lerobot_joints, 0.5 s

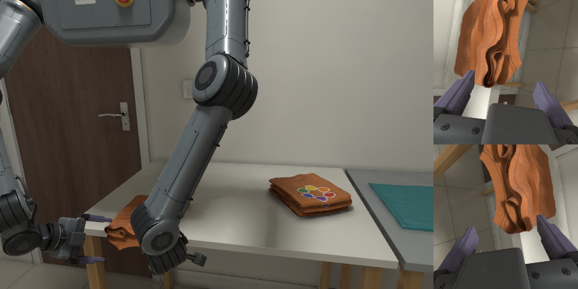R joints -45 11 -55 51 48 46 -55, -86 -87 7, 76 42 -50, 55 0 83, 94. L joints -45 11 -55 50 49 46 -55, -87 87 7, 76 -42 -50, -55 0 -83, 94. Torso joints 617. Base. Camera -704 -383 467, 94 20 -26, 21 -98 -2
{"right_j1.pos": -45.2, "right_j2.pos": 11.3, "right_j3.pos": -55.0, "right_j4.pos": 50.7, "right_j5.pos": 47.9, "right_j6.pos": 46.1, "right_j7.pos": -55.4, "right_grip.pos": 100, "left_j1.pos": -45.0, "left_j2.pos": 11.0, "left_j3.pos": -55.3, "left_j4.pos": 50.0, "left_j5.pos": 48.5, "left_j6.pos": 46.2, "left_j7.pos": -54.6, "left_grip.pos": 100, "t1.pos": 617.0, "forward.pos": 0.0, "left.pos": 0.0, "turn_left.pos": 0.0}

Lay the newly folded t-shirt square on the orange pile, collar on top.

{"right_j1.pos": -43.2, "right_j2.pos": 7.3, "right_j3.pos": -51.2, "right_j4.pos": 42.4, "right_j5.pos": 47.9, "right_j6.pos": 55.4, "right_j7.pos": -54.8, "right_grip.pos": 100, "left_j1.pos": -43.0, "left_j2.pos": 6.4, "left_j3.pos": -50.7, "left_j4.pos": 40.9, "left_j5.pos": 48.6, "left_j6.pos": 56.3, "left_j7.pos": -54.0, "left_grip.pos": 100, "t1.pos": 617.0, "forward.pos": -0.1, "left.pos": 0.0, "turn_left.pos": 0.0}
